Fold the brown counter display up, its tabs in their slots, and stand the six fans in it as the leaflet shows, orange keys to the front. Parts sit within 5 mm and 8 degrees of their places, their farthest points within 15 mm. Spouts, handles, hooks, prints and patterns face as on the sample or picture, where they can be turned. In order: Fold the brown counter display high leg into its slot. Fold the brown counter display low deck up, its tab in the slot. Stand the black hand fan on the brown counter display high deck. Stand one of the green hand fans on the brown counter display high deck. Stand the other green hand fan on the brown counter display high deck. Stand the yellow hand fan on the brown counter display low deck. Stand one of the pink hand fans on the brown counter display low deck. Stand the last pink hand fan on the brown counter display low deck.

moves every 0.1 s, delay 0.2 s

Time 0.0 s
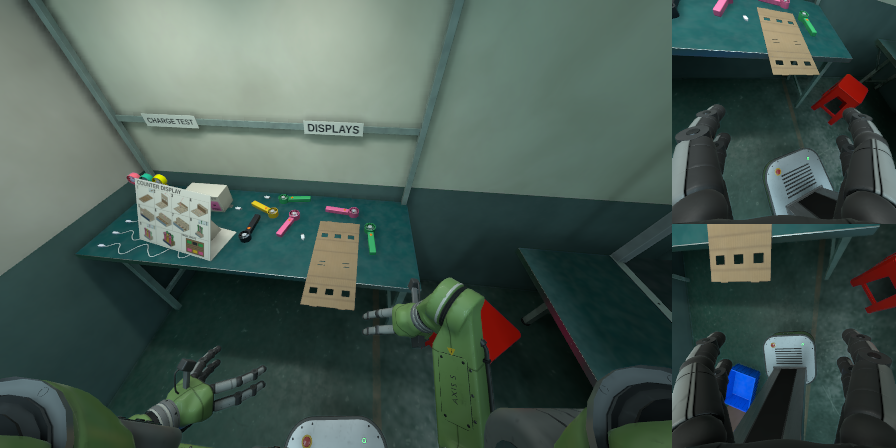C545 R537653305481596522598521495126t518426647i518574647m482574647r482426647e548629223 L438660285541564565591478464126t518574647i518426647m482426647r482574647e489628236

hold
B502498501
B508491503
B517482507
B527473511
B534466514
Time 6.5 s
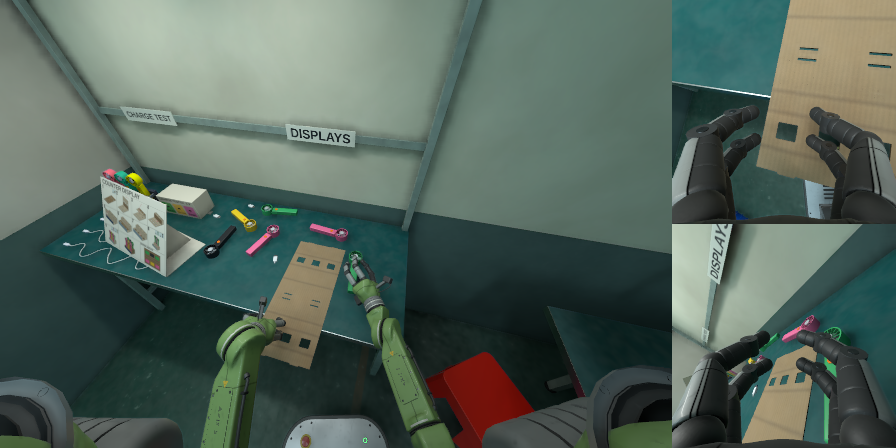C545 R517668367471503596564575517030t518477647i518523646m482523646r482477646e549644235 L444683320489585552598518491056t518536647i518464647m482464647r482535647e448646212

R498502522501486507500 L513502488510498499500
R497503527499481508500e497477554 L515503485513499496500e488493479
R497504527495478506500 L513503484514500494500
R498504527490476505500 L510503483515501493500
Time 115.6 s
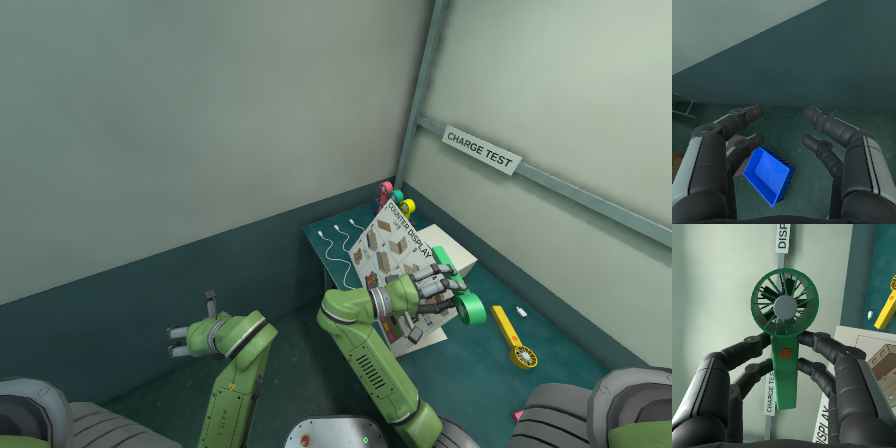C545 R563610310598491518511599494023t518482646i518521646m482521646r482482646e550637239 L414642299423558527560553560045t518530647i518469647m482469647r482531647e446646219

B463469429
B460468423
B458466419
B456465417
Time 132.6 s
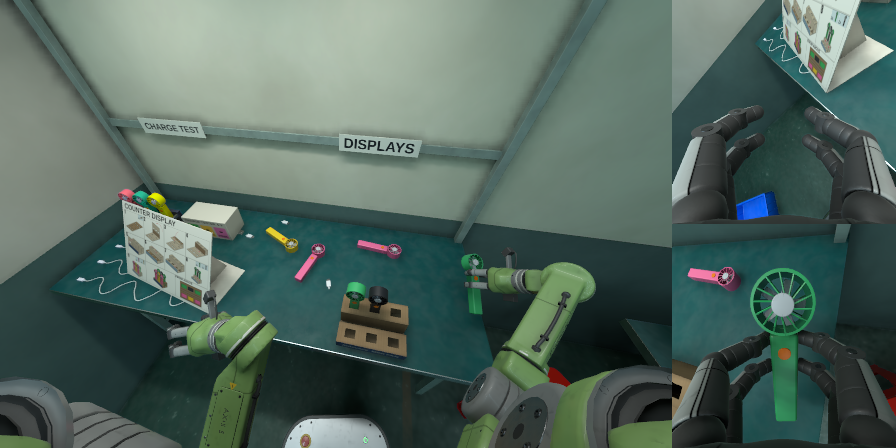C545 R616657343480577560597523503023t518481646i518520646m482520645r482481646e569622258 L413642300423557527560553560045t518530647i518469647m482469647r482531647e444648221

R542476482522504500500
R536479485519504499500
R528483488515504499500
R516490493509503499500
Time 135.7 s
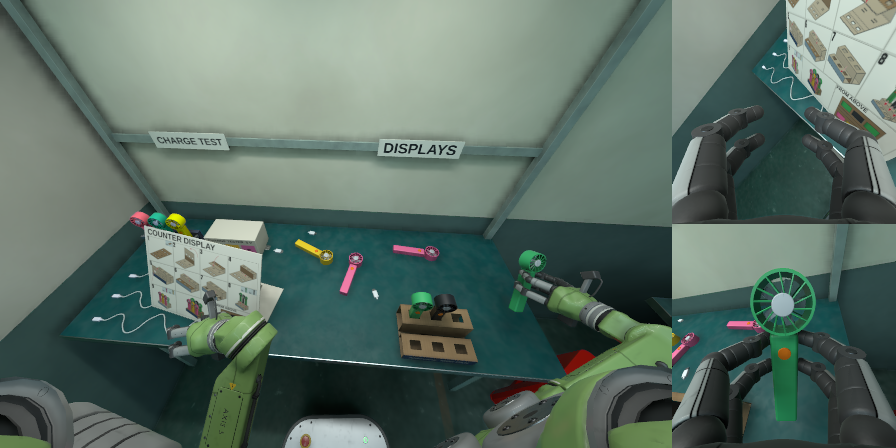C545 R638644335486548587598520505023t518481646i518520646m482520645r482481646e573624252 L413642300423557527560553560045t518530647i518469647m482469647r482531647e440648222

B515559483
B513553485
B511547487
B509539489
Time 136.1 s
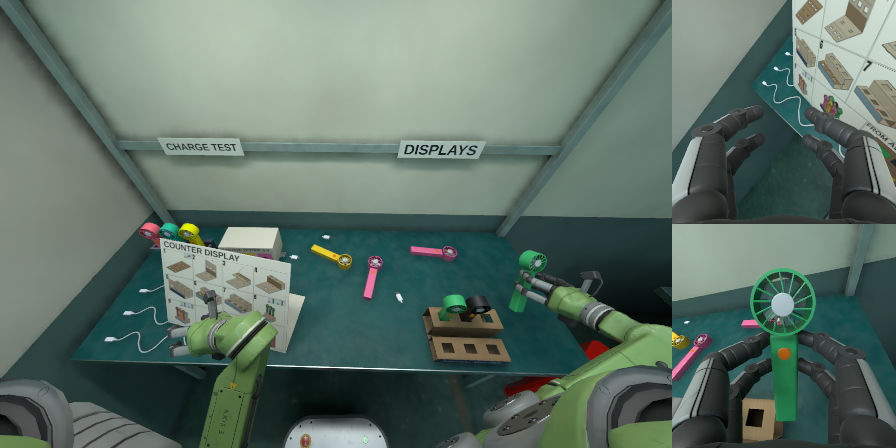C545 R638644335486548587598520505023t518481646i518520646m482520645r482481646e574624252 L414642300423558527560553560045t518530647i518469647m482469647r482531647e442648222

B508531491
B505522494
B503513496
hold
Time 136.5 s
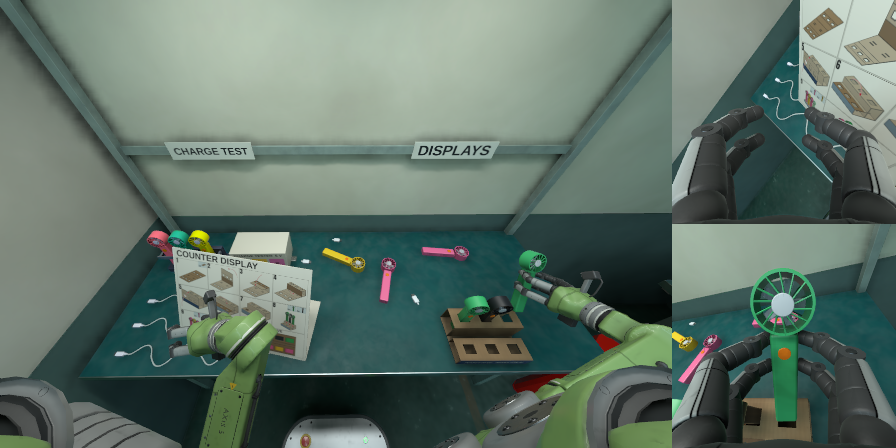C545 R638644335486548587598520504023t518481646i518520646m482520645r482481646e576624252 L414642300423558527560553560045t518530647i518469647m482469647r482531647e444648221

hold
hold
hold
hold
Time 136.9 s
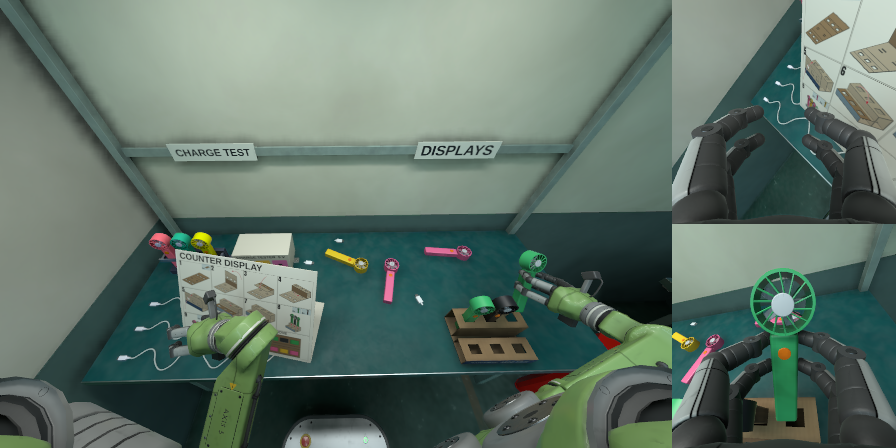C545 R638644335486548587598520504023t518481646i518520646m482520645r482481646e576624252 L413642300423557527560553560045t518530647i518469647m482469647r482531647e444648221

hold
R500497490508501500500
R503497480517502501500
R504498471524504501500
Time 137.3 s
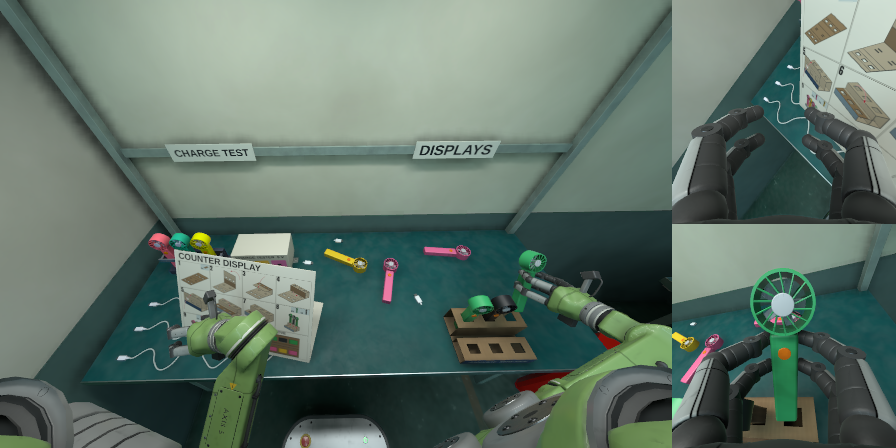C545 R638644335486547587598520505023t518481646i518520646m482520645r482481646e575625251 L413642300423557527560553560045t518530647i518469647m482469647r482531647e444648221

R504499469528505500500
R501504470529506499500
R498508474528507499500
R495511480524507499500
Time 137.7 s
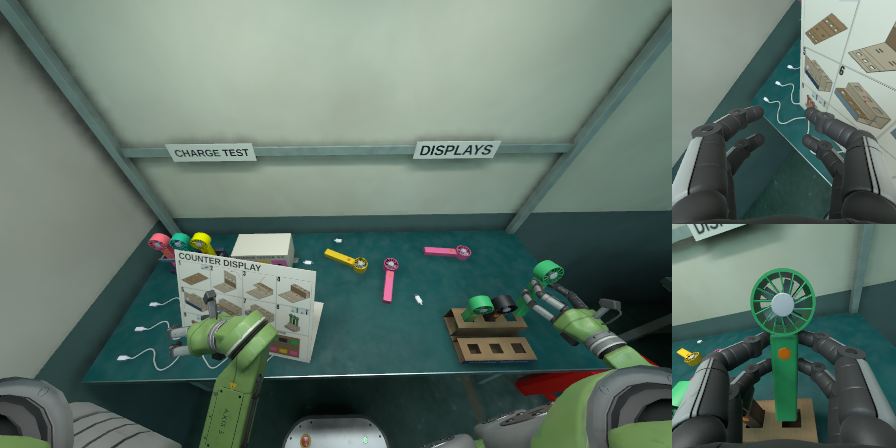C545 R639643324491515598598519506023t518481646i518520646m482520645r482481646e569632245 L413642300423557527560553560045t518530647i518469647m482469647r482531647e443648221

R495511487519507499500
R496507493511504499500
R498503497
hold
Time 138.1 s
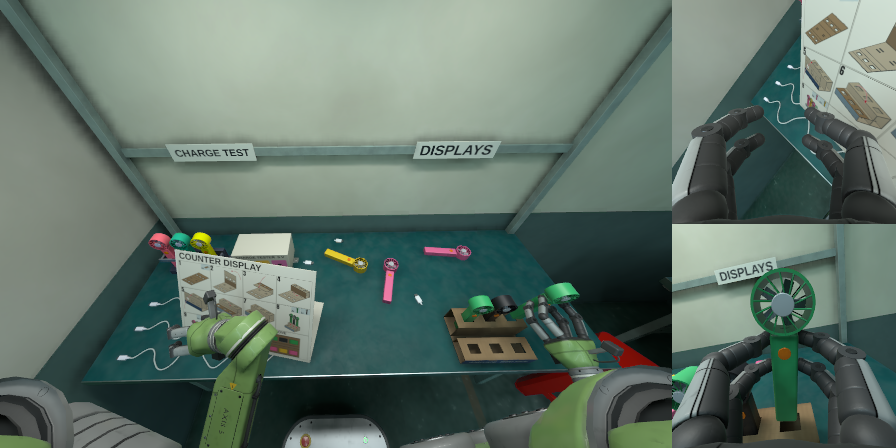C545 R638646317501484599599516502023t518481646i518520646m482520645r482481646e564637243 L413642300423557527560553560045t518530647i518469647m482469647r482531647e444648221

hold
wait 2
R500499500
R501499500
hold
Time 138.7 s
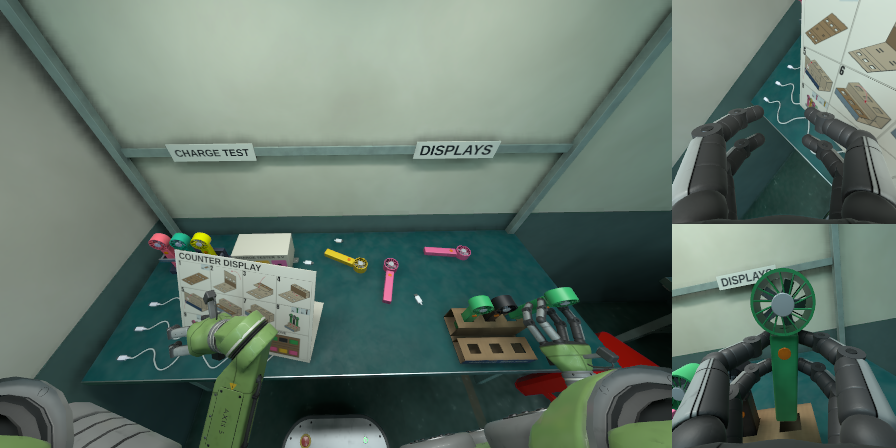C545 R638647317501483599599516502023t518481646i518520646m482520645r482481646e564637243 L413642300423557527560553560045t518530647i518469647m482469647r482531647e444648221

hold
R499499499500501500500
hold
R499500500
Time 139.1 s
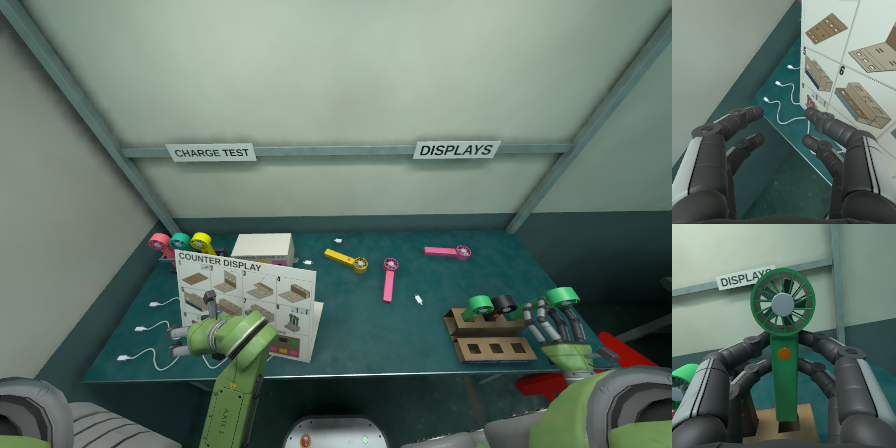C545 R639647317501483599599516502023t518481646i518520646m482520645r482481646e564637243 L413642300423557527560553560045t518530647i518469647m482469647r482531647e444648221

R499502501
R499504501500501500500
R499505501
R499506501
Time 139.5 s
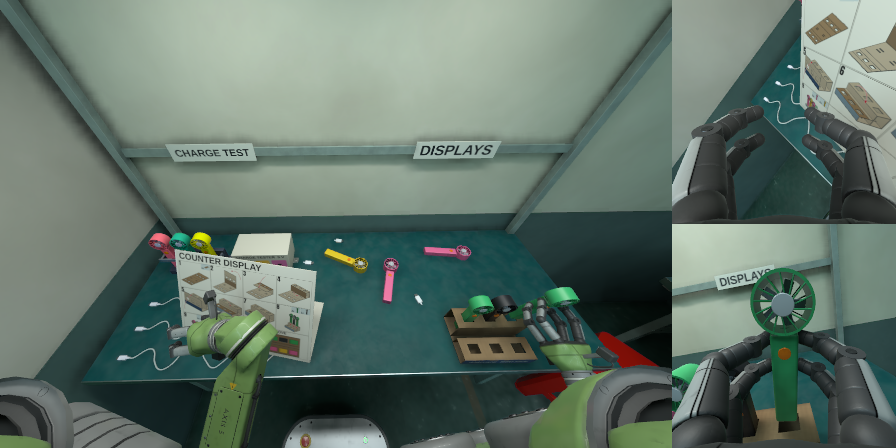C545 R639647317502483598599515501023t518481646i518520646m482520645r482481646e564637244 L413642300423557527560553560045t518530647i518469647m482469647r482531647e444648221

R499505501
R499504500
R499502499
R500501498
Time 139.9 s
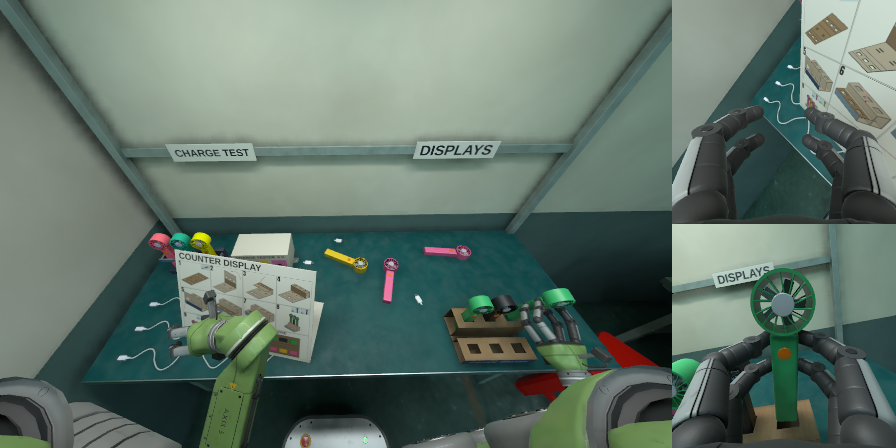C545 R638650317503483598599516500023t518481646i518520646m482520645r482481646e564638244 L413642300423557527560553560045t518530647i518469647m482469647r482531647e444648221

R501500497
R501500497
R500501499
R499503500
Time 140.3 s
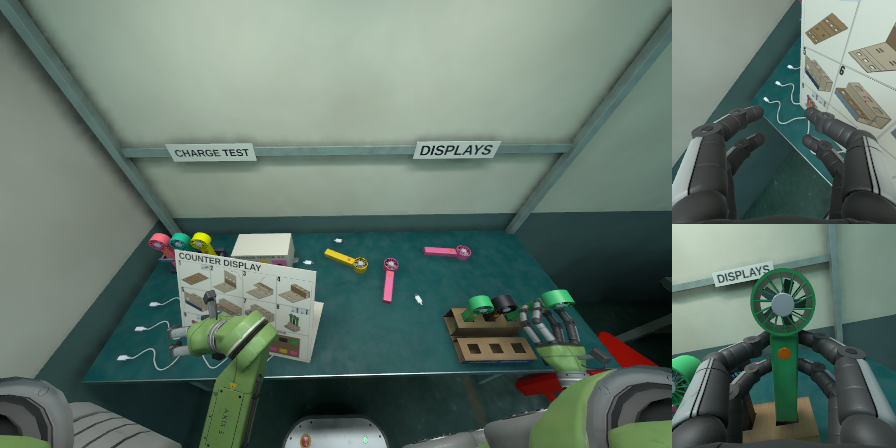C545 R639651317503483598599516500023t518481645i518520646m482520645r482481646e565638244 L413642300423557527560553560045t518530647i518469647m482469647r482531647e444648221

R499504500
R498504500
R498504500
hold
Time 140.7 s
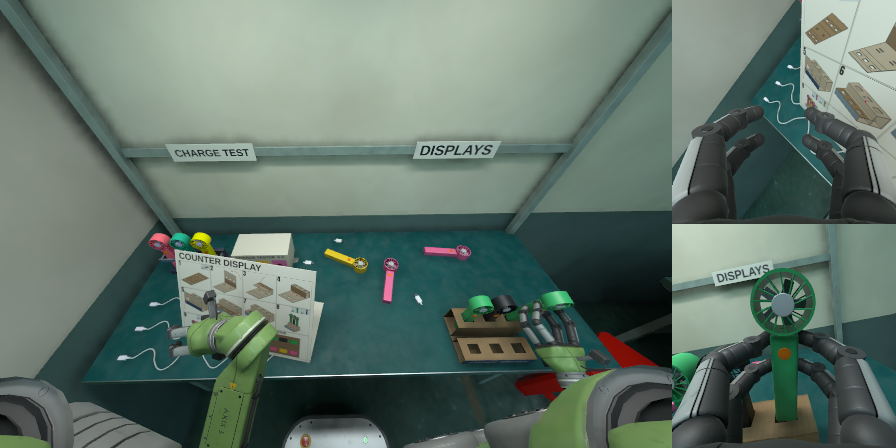C545 R639652317503483598599516500023t518481645i518520646m482520645r482481646e565638244 L413642300423557527560553560045t518530647i518469647m482469647r482531647e444648221

hold
R498503500
R497508501
R496515502
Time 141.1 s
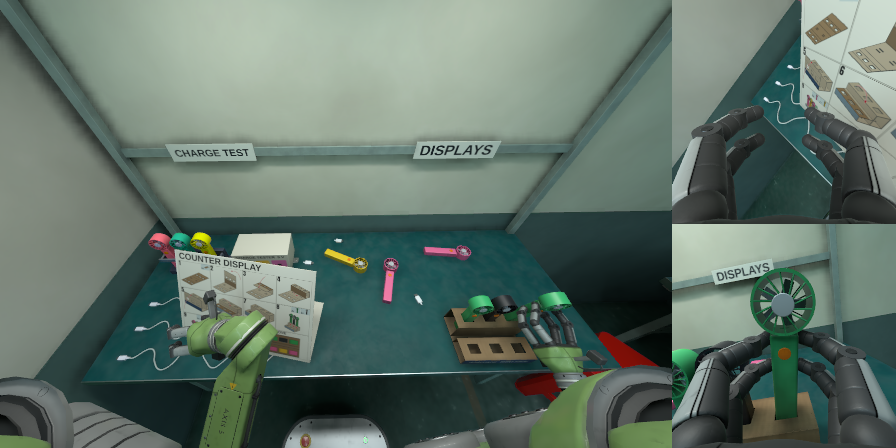C545 R639653317503483598599516500023t518481645i518520646m482520645r482481646e565638244 L413642300423557527560553560045t518530647i518469647m482469647r482531647e444648221

R496520503
R496521503
R496520502499500499500
R496516503496500495500
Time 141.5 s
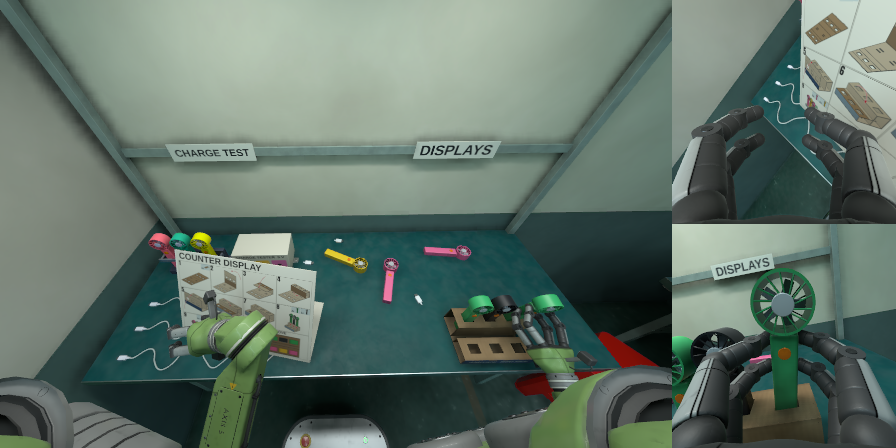C545 R637660318503483598599516500023t518481646i518520646m482520645r482481646e566640244 L413642300423557527560553560045t518530647i518469647m482469647r482531647e444648221

R495511503494499492500
R495506503492499490500
R495505502492500490500
R497502501495500493500
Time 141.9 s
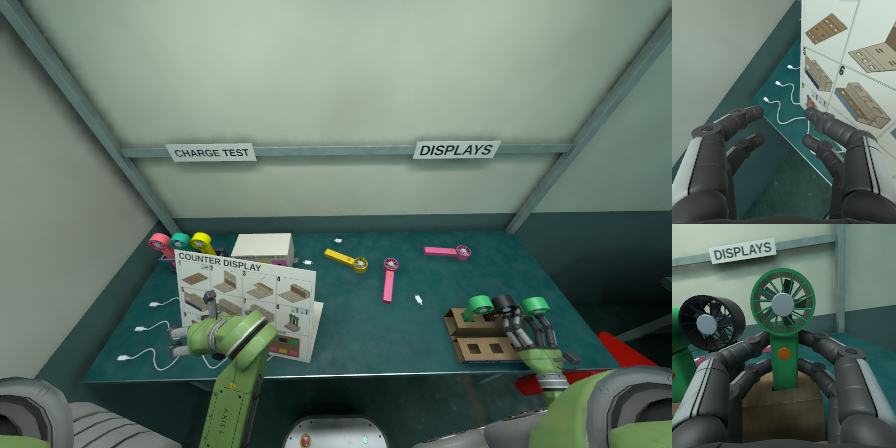C545 R636667320501488599600508500023t518481646i518520646m482520645r482481646e566640244 L413642300423557527560553560045t518530647i518469647m482469647r482531647e444648221

hold
R500499500
hold
hold
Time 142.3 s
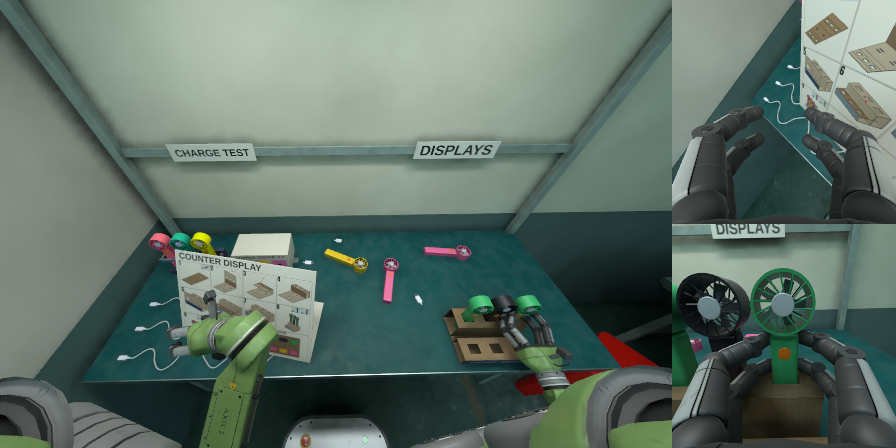C545 R635668320500495600600500500023t518481646i518520646m482520645r482481646e566640244 L413642300423557527560553560045t518530647i518469647m482469647r482531647e444648221

hold
Rt500517493i500475490m500475490r500525489
Rt500501500i500499500m500499500r500501500
Rt500499500i500501500m500501500r500499500
Rt500499500i500501500m500501500r500499500
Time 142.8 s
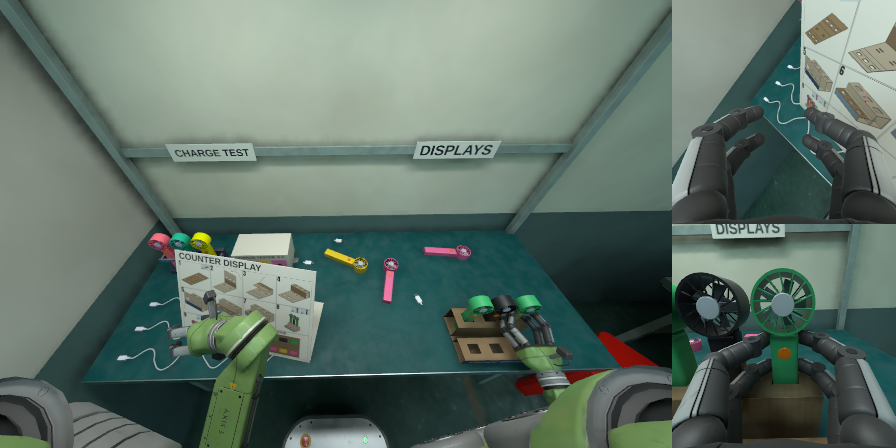C545 R635668320500494600600500500025t518480646i518521646m482521646r482481646e566640244 L413642300423557527560553560045t518530647i518469647m482469647r482531647e444648221

Rt500498500i500501500m500501500r500499500
Rt500498500i500501500m500501500r500498500
Rt500497499i500503499m500503499r500497499
hold
Rt500498500i500502500m500501500r500497500
Rm500501501
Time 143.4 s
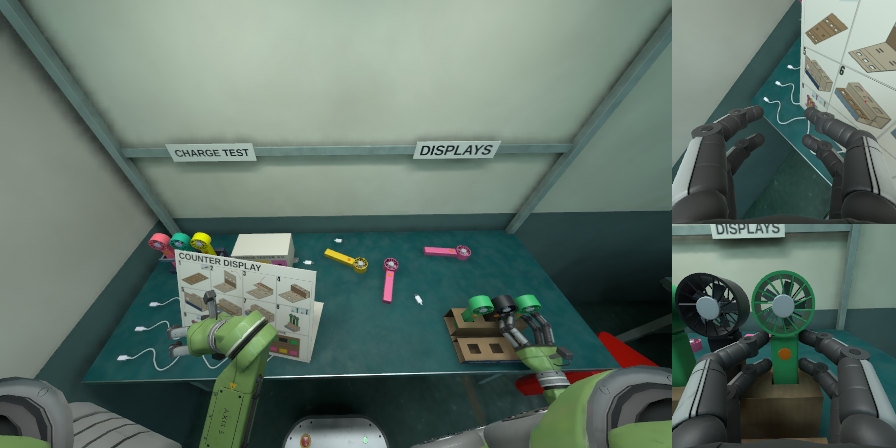C545 R635668320500494600600500500033t518476645i518525646m482525645r482477646e566640244 L413642300423557527560553560045t518530647i518469647m482469647r482531647e444648221

R499499496t500498501i500501501r500498501
R499499490r500498501
R499498482t500495500i500505500m500505500r500495500
R499496475500499499500t500495500r500495500
R497491473500497494500t500495500i500505500m500505500r500495500
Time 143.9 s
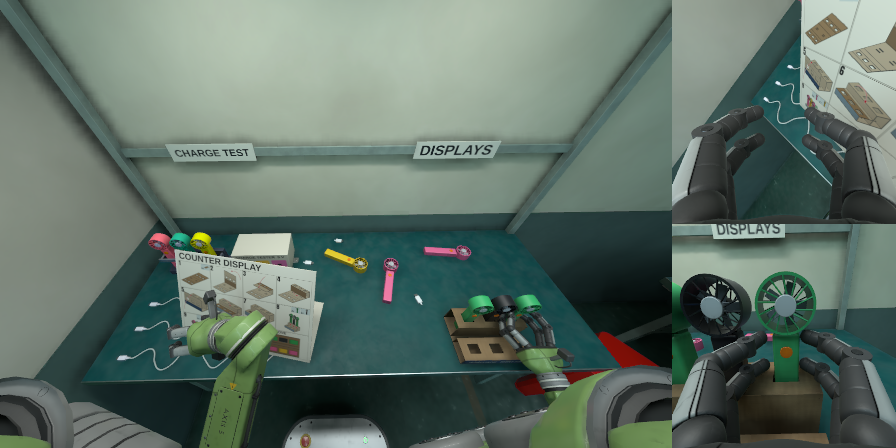C545 R635668318500495600600500500037t518474646i518527647m482526646r482474646e565640243 L413642300423557527560553560045t518530647i518469647m482469647r482531647e444648221

R493485475501494487500t500493500i500507500m500507500r500493500
R488476481502490479500
R482466490503486471500
R475458501504481464500
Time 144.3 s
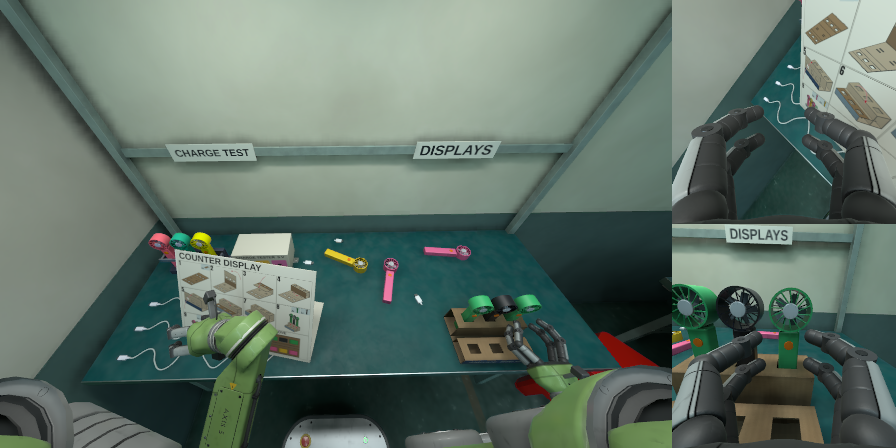C545 R633664307494494600599488505051t518466646i518533647m482533646r482467646e565640242 L413642300423557527560553560045t518530647i518469647m482469647r482531647e444648221

R469453511506478461500
R465452520507476460500
R462454528509475461500
R460460534510475463500e511488514
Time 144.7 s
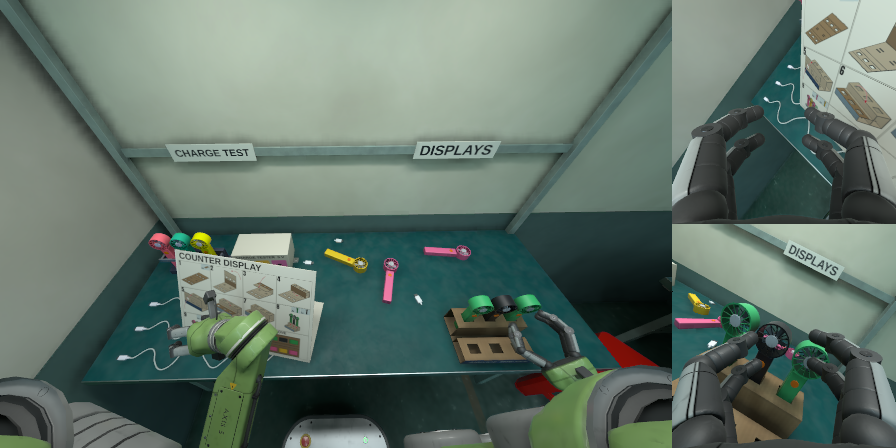C545 R621646309466499594576441527056t518464646i518536646m482536646r482465646e567637243 L413642300423557527560553560045t518530647i518469647m482469647r482531647e444648221

R457467538511475465500e511488517
R454477541512474466500
R452487544513473467500
R450497545513473468500
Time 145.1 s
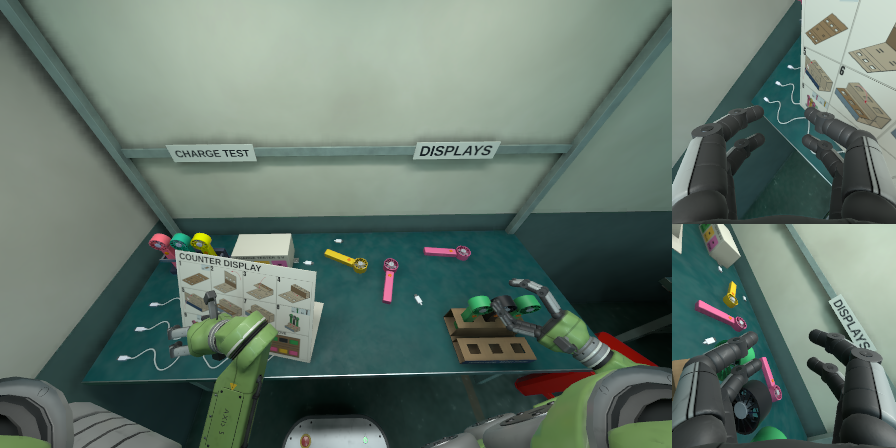C545 R604633322439513578525410534056t518464646i518536646m482536646r482464646e570633250 L413642300423557527560553560045t518530647i518469647m482469647r482531647e443648221

R448505545513474470500
R446511544512474472500
R446515543512474474500
R446519541512474475500
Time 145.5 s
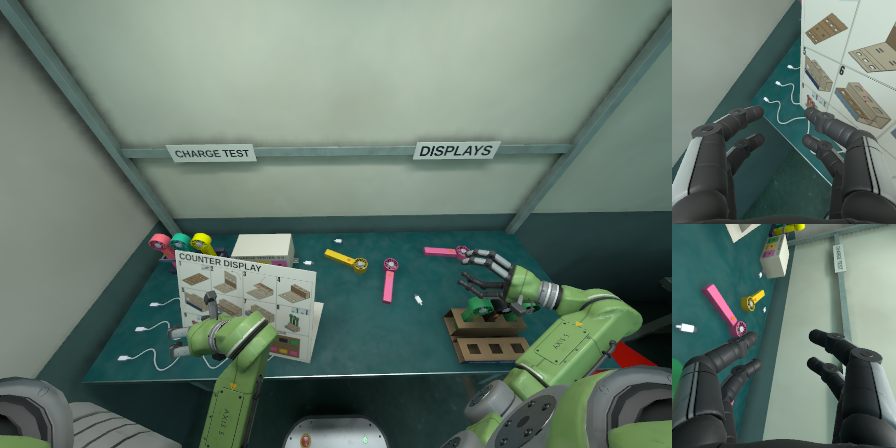C545 R583633340423532555473405517056t518464646i518536646m482536646r482464646e572631261 L413642300423557527560553560045t518530647i518469647m482469647r482531647e443648220

R446521539512474475500
R445522538512474475500
R445523537511475475500
R445525535511474474500
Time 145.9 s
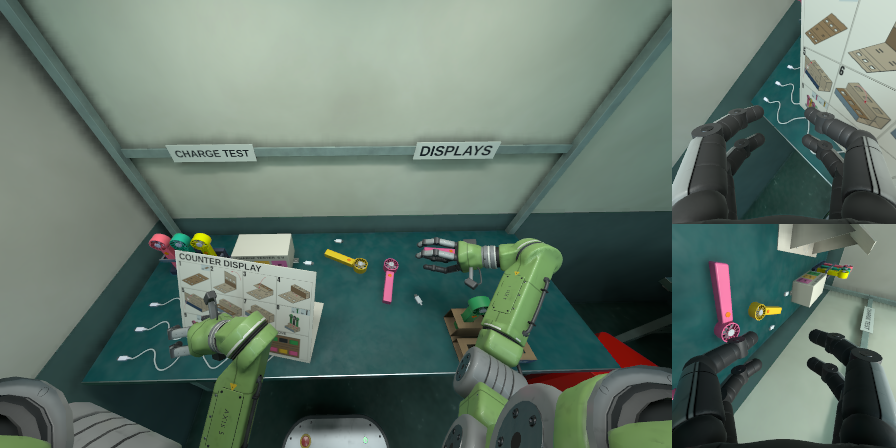C545 R562642356422553533441421486056t518464646i518536646m482536646r482464646e569630276 L413642300423557527560553560045t518530647i518469647m482469647r482531647e443648220

R445526533512474473500
R445528532512473473500
R445529531512472472500
R448531528512472471500
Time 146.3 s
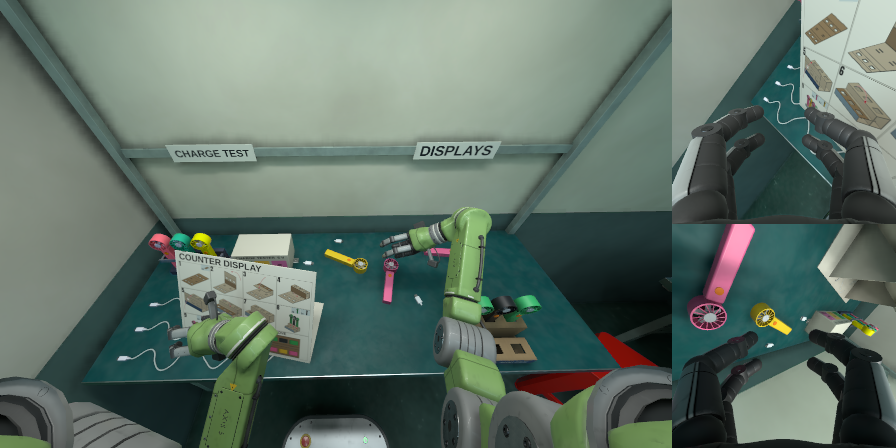C545 R541654370436576515429450451056t518464646i518536646m482536646r482464646e560627291 L413642300423557527560553560045t518530647i518469647m482469647r482531647e443648220

R453532524511473472500
R461532519510477475500
R469531514509482480500
R479528509506487487500
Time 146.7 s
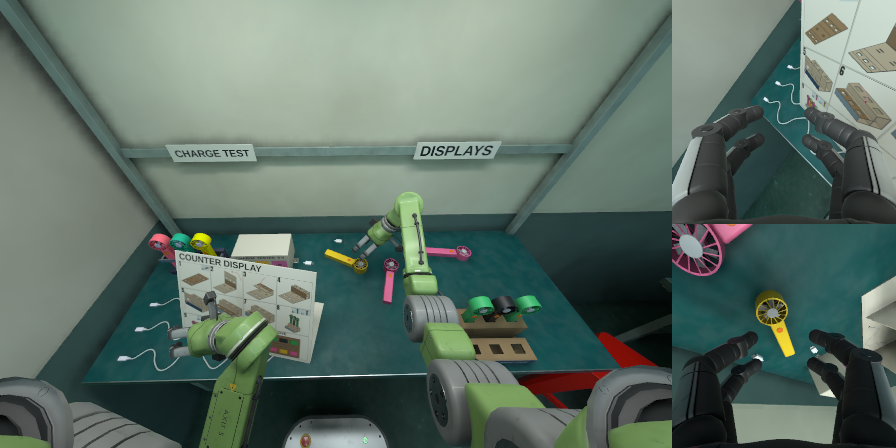C545 R522668381465593508442485420056t518464646i518536646m482536646r482464646e545623301 L413643299423557527560553560045t518530647i518469647m482469647r482531647e444648220

R488523505504493493500
R494515502502497497500
R497507500
hold
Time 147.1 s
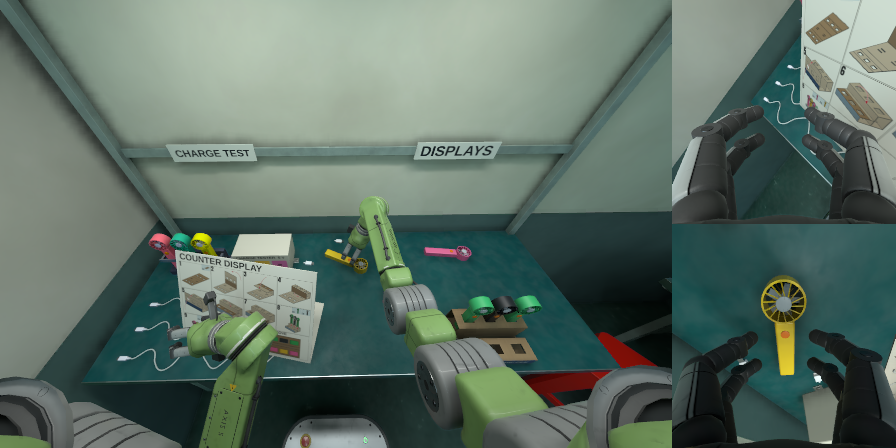C545 R515679385480597510454499411056t518464646i518536646m482536646r482464646e539623303 L413643299423557527560553560045t518530647i518469647m482469647r482531647e444648220

hold
hold
hold
hold
R501499499
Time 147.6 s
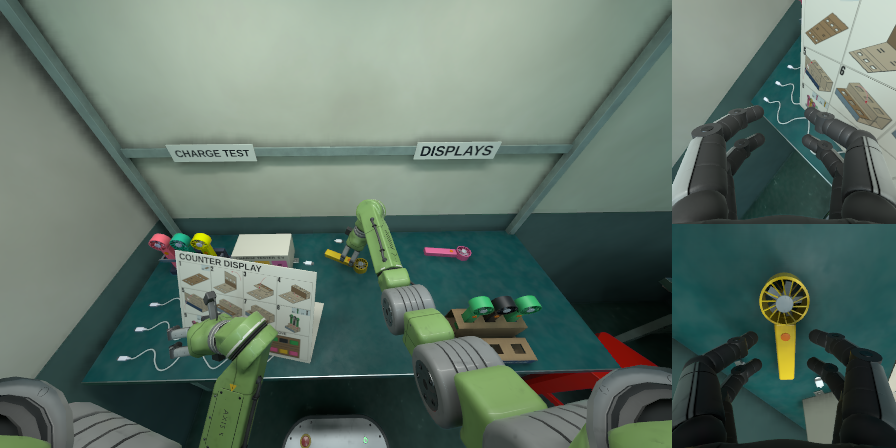C545 R515680386480597510454500411056t518464646i518536646m482536646r482464646e539623303 L413643299423557527560553560045t518530647i518469647m482469647r482531647e444648220

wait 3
R499506499t500505500i500495500m500495500r500505500
R497512499
R496517499i500495500
R496518500t500502500i500496500m500496500r500504500
R496517500501500500500t500513497i500480495m500480495r500519495
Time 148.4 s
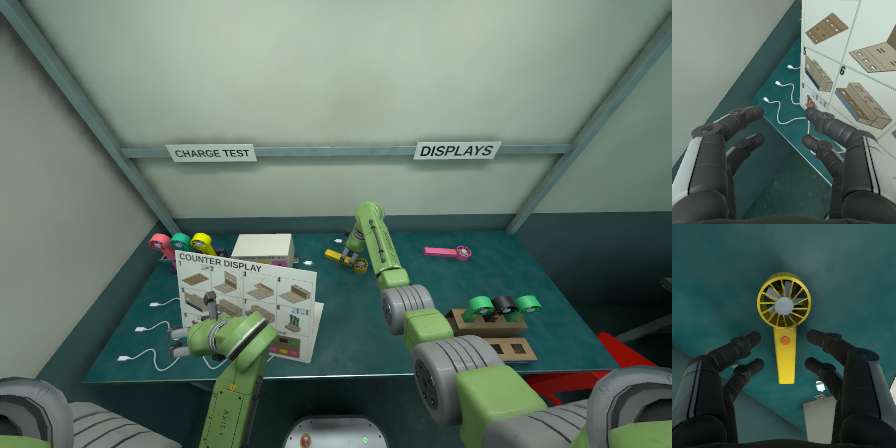C545 R514684386480597510455499411048t518468646i518532647m482532646r482468646e538623303 L413643299423557527560553560045t518530647i518469647m482469647r482531647e444648220

R496514499t500502500i500497500m500497500r500503500
R498509499t500512498i500485496m500485496r500515496
Rt500495502i500509502m500509502r500491502
R500499499r500491502
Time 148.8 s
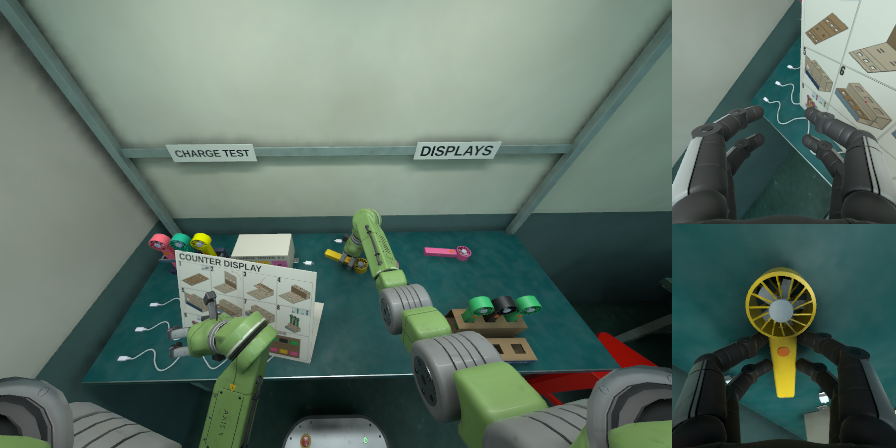C545 R512690386480597510455500411031t518475645i518522645m482522645r482477645e538623304 L413643299423557527560553560045t518530647i518469647m482469647r482531647e444648220

Rt500492501i500511502m500510502r500489502
Rt500502500i500498501m500498501r500501501
Rt500505500i500496500m500496500
Rt500505500i500495500m500495500
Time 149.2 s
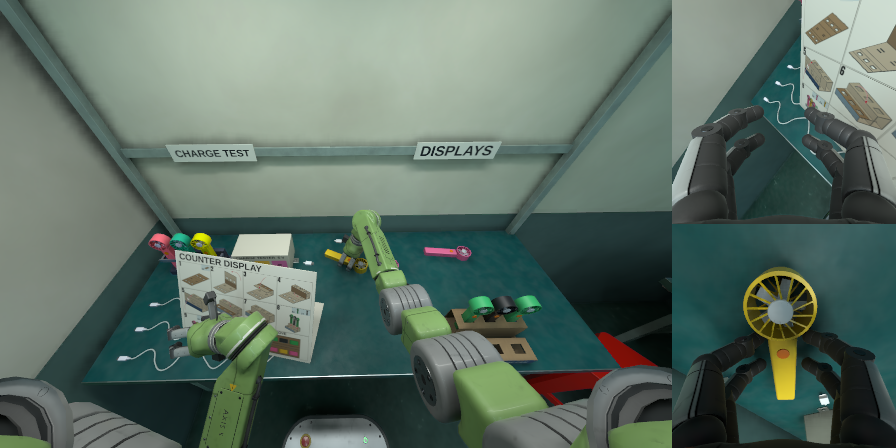C545 R512690386480597510455500411043t518471646i518529647m482529647r482469647e538623303 L413643299423557527560553560045t518530647i518469647m482469647r482531647e444648220

Rt500504500i500495500m500495500r500506500
Rt500505500i500495500m500495500r500506500
Ri500495500m500495500r500506500
Rt500505500i500495500m500495500r500506500
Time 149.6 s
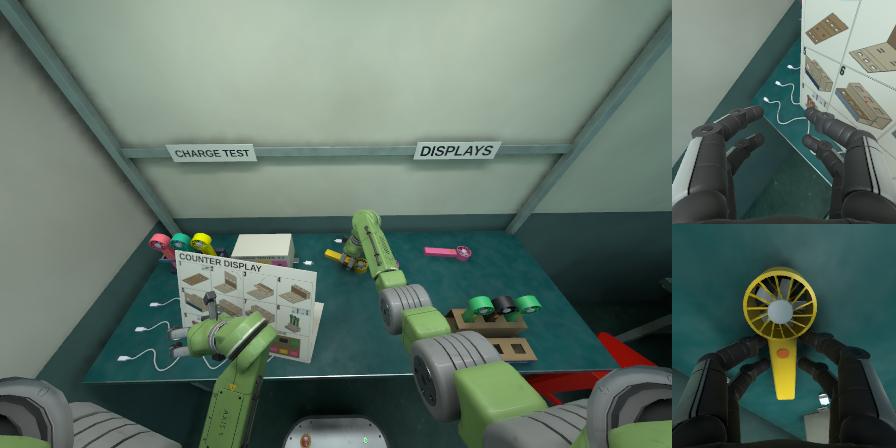C545 R512690386480597510455500411030t518477646i518523647m482523647r482477647e538623303 L413643299423557527560553560045t518530647i518469647m482469647r482531647e444648220

Rt500501500i500498500m500498500r500502500
Rt500513495i500480492m500480492r500519492
Rt500525488i500463481m500463481r500536481
Rt500534481i500454470m500454470r500546470
R501492499i500455471
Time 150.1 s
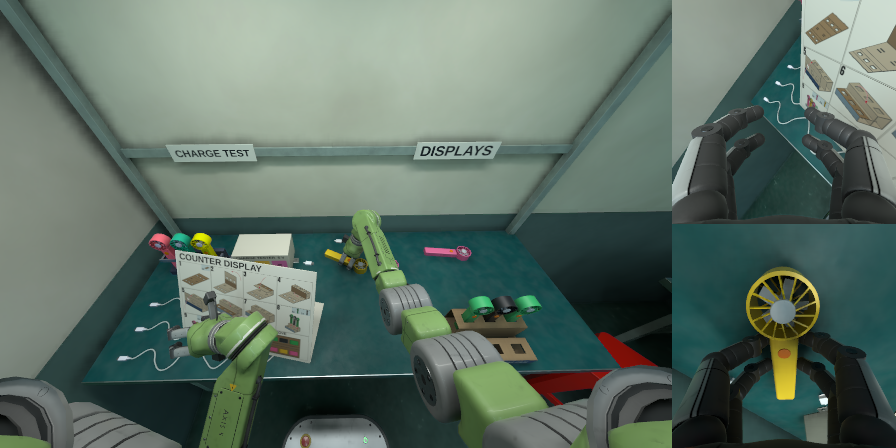C545 R512690386480597510454500411024t518480646i518520646m482520646r482480646e538623303 L413643299423557527560553560045t518530647i518469647m482469647r482531647e444648220

R502483498500501502500t500532482
R506476495499505506500i500455472m500455472r500544472
R511472492497510512500
R520469486495515519500
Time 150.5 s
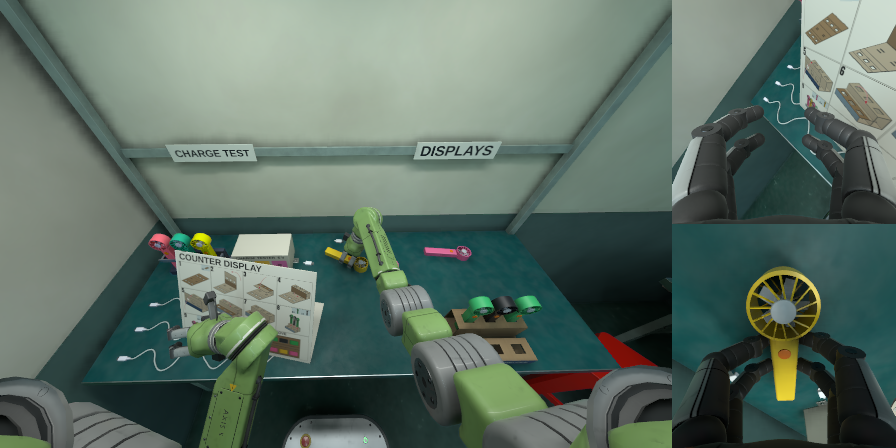C545 R513685385477597511452498412023t518481646i518520646m482520646r482481646e539624302 L413643299423557527560553560045t518530647i518469647m482469647r482531647e444648220

R528467481493520525500
R536467475492523529500
R542467470491525531500e535522468
R545468465490525532500
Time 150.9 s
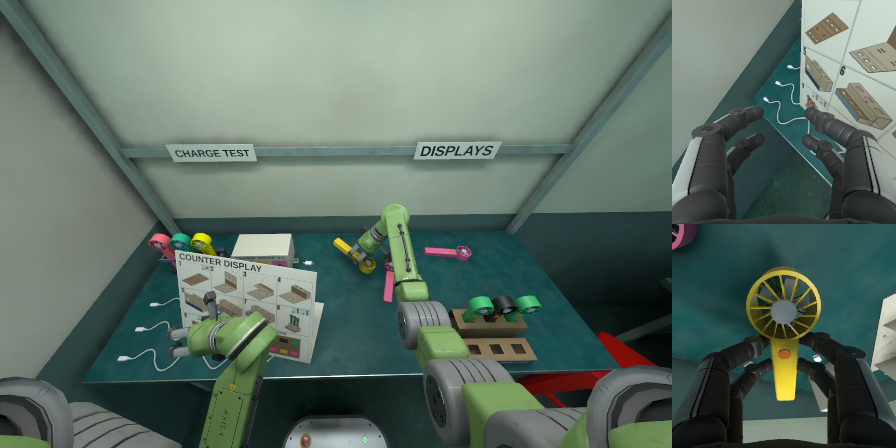C545 R523672378450586513435474429023t518481646i518520646m482520646r482481646e551630294 L413643299423557527560553560045t518530647i518469647m482469647r482531647e444648220

R546469463490525531500
R546469463491524529500
R545471462491523528500
R544471461491522528500
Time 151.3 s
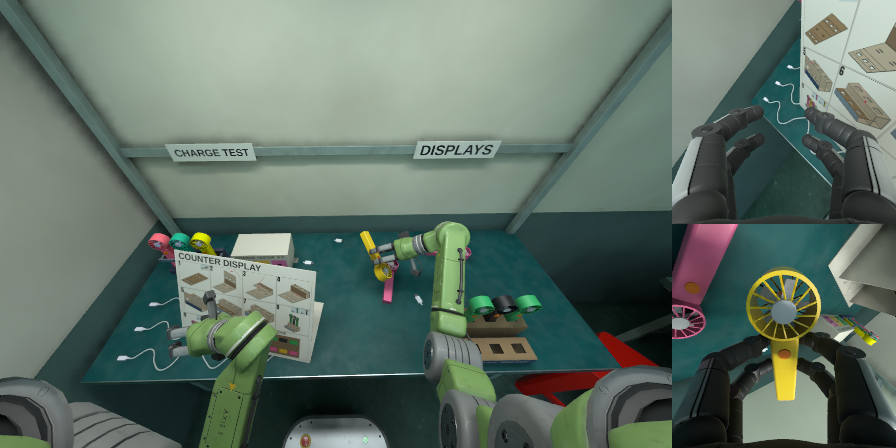C545 R540657364426561527434438459023t518481646i518520646m482520646r482481646e561638277 L413642300423557527560553560045t518530647i518469647m482469647r482531647e444648220

R544472461492522527500
R544472460492522526500
R543473459492522526500
R543473458492522527500
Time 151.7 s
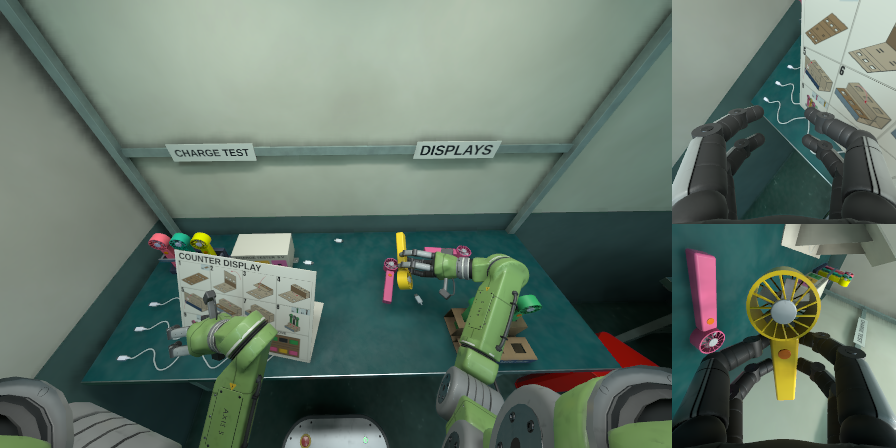C545 R559645349420536548453413486023t518481646i518520646m482520646r482481646e563642260 L413642300423557527560553560045t518530647i518469647m482469647r482531647e444648221

R543473457492522527500
R540475458493521526500
R537477461494520525500
R532480466495518522500
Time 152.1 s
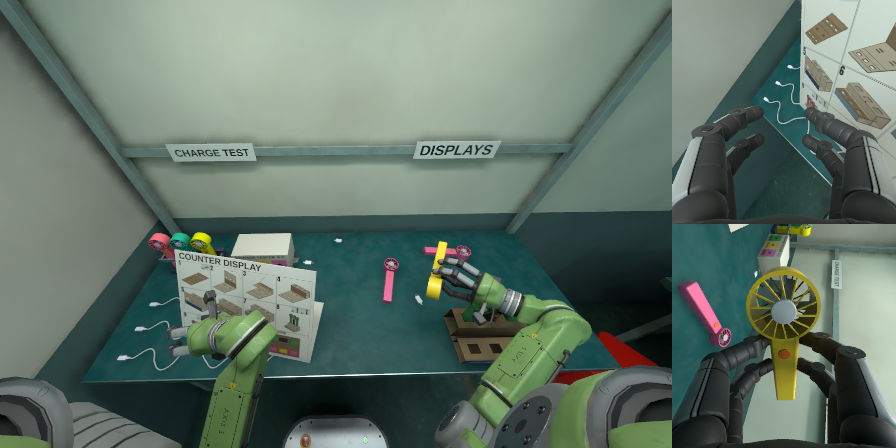C545 R576634332429514569487401506023t518481646i518520646m482520646r482481646e558643248 L413642300423557527560553560045t518530647i518469647m482469647r482531647e444648221

R526484472496515518500
R515490484498509511500
R506496494499503505500
hold
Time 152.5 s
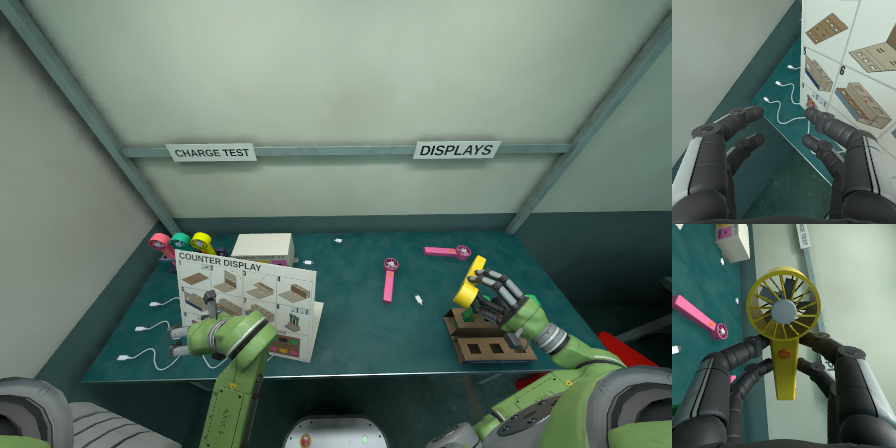C545 R587627322443502582513402512023t518481646i518520646m482520646r482481646e553643243 L413642300423557527560553560045t518530647i518469647m482469647r482531647e444648221

hold
hold
hold
B496500500
B484499500
